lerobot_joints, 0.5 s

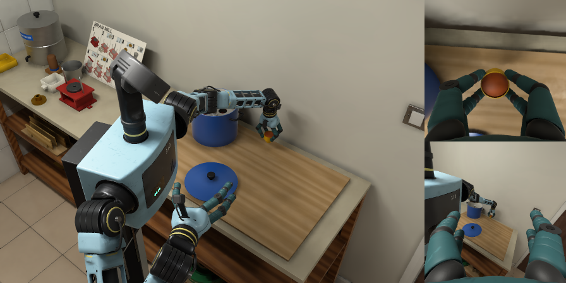R joints 24 38 15 135 129 -80 52, 295 -117 592, -7 99 -10, 96 10 27, 112, tips 19 -66 131, 19 66 131, -19 66 131, -19 -66 131. L joints -13 59 21 55 -122 70 -55, 280 718 95, 4 13 -99, 97 -26 0, 30, tips 19 22 131, 19 -24 131, -19 -24 131, -19 23 131. Torso joints 902. Base. Camera 554 -750 1363, -26 70 -66, 94 35 0
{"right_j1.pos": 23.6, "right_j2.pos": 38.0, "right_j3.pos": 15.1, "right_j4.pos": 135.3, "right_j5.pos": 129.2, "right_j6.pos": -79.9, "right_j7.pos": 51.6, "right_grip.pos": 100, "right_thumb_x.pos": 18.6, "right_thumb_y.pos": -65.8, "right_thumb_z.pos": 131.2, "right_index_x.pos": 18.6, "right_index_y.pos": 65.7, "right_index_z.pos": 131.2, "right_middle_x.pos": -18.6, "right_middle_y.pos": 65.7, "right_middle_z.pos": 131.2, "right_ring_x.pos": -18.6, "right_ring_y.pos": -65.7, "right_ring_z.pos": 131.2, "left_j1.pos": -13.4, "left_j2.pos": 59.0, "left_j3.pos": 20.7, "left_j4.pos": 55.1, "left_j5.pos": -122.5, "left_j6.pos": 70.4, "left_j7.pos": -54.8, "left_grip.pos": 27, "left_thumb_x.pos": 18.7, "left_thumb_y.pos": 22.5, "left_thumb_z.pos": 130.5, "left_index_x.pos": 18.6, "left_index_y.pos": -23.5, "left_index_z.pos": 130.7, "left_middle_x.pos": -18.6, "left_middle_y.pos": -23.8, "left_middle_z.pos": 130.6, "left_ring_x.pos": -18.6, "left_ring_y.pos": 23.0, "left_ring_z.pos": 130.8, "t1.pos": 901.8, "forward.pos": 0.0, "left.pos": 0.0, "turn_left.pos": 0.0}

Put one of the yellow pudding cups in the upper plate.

{"right_j1.pos": 23.3, "right_j2.pos": 37.9, "right_j3.pos": 15.2, "right_j4.pos": 135.4, "right_j5.pos": 129.1, "right_j6.pos": -79.9, "right_j7.pos": 51.5, "right_grip.pos": 100, "right_thumb_x.pos": 18.6, "right_thumb_y.pos": -65.8, "right_thumb_z.pos": 131.2, "right_index_x.pos": 18.6, "right_index_y.pos": 65.7, "right_index_z.pos": 131.2, "right_middle_x.pos": -18.6, "right_middle_y.pos": 65.7, "right_middle_z.pos": 131.2, "right_ring_x.pos": -18.6, "right_ring_y.pos": -65.7, "right_ring_z.pos": 131.2, "left_j1.pos": -4.6, "left_j2.pos": 67.1, "left_j3.pos": 16.4, "left_j4.pos": 66.3, "left_j5.pos": -121.2, "left_j6.pos": 84.8, "left_j7.pos": -44.8, "left_grip.pos": 14, "left_thumb_x.pos": 18.6, "left_thumb_y.pos": 15.2, "left_thumb_z.pos": 128.4, "left_index_x.pos": 18.6, "left_index_y.pos": -10.4, "left_index_z.pos": 126.6, "left_middle_x.pos": -18.6, "left_middle_y.pos": -10.9, "left_middle_z.pos": 126.7, "left_ring_x.pos": -18.6, "left_ring_y.pos": 10.6, "left_ring_z.pos": 126.9, "t1.pos": 902.7, "forward.pos": 0.0, "left.pos": 0.0, "turn_left.pos": 0.0}
